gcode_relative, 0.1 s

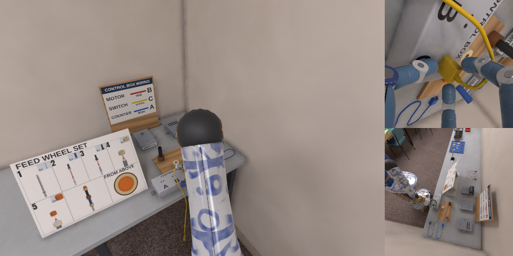R 560 -219 851, 68 -1 -73, 73 0 68, 33, tips 0 -23 145, 22 13 147, -22 12 147. Base. Head -33 35. Camera 13 103 1527, 69 -45 -57, -55 -83 0

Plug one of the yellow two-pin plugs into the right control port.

G91 G1 X0.0 Y0.0 Z0.0 A0.0 B0.0 C0.0 S48.5
